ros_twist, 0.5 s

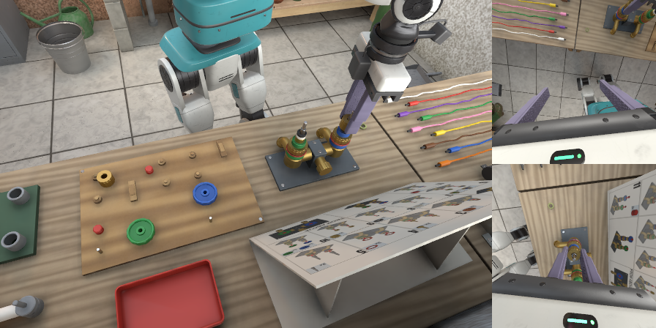R 567 -18 983, 0 0 -100, 86 -51 0, 31. L 341 229 1179, 0 0 -100, 0 -100 0, 128. Base. Camera 771 -459 1429, -43 36 -83, 57 82 6

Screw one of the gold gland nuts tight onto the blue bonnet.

right_twist: {linear: {x: -0.001, y: 0.000, z: -0.002}, angular: {x: 0.01, y: 0.00, z: 0.01}}
right_gripper: {position: 0.044}
left_twist: {linear: {x: 0.000, y: 0.000, z: 0.000}, angular: {x: 0.00, y: 0.00, z: 0.00}}
left_gripper: {position: 0.128}
cmd_vel: {linear: {x: 0.000, y: 0.000}, angular: {z: 0.000}}
